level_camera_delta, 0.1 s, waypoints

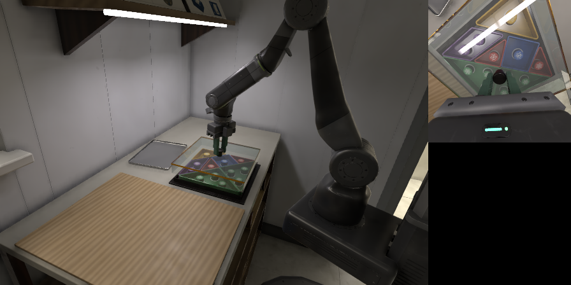R 48 436 865, 0 100 0, 75 0 66, 29. Base. Camera 548, 2 42 91, 100 -6 0

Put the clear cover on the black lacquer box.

R501503500500501500471 B500500500
